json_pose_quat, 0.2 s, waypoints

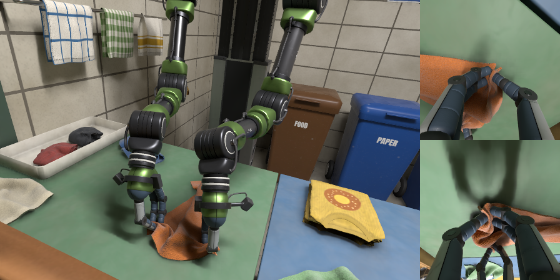R 635 8 832, -2 22 -97, -100 -7 0, 4, tips 0 -12 146, 12 8 147, -12 10 147. L 627 155 820, -1 0 -100, 91 42 -1, 3, tips 0 11 146, 12 -6 147, -12 -11 147. Base. Camera 1011 264 1273, -86 -29 -43, -36 93 8
{"right": {"position": [0.635, 0.008, 0.832], "rotation": [0.077, -0.725, 0.679, 0.084], "gripper": 0.004, "thumb": [0.000, -0.012, 0.146], "index": [0.012, 0.008, 0.147], "middle": [-0.012, 0.010, 0.147]}, "left": {"position": [0.627, 0.155, 0.820], "rotation": [0.005, -0.538, -0.843, 0.004], "gripper": 0.003, "thumb": [0.000, 0.011, 0.146], "index": [0.012, -0.006, 0.147], "middle": [-0.012, -0.011, 0.147]}, "base": [0.000, 0.000, 0.000]}

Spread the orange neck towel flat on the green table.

{"right": {"position": [0.635, 0.008, 0.831], "gripper": 0.000, "thumb": [0.000, 0.001, 0.140], "index": [0.012, -0.001, 0.143], "middle": [-0.012, -0.001, 0.143]}, "left": {"position": [0.627, 0.155, 0.818], "rotation": [0.004, -0.538, -0.843, 0.004], "gripper": 0.000, "thumb": [0.000, 0.000, 0.141], "index": [0.012, 0.004, 0.143], "middle": [-0.012, 0.000, 0.143]}}
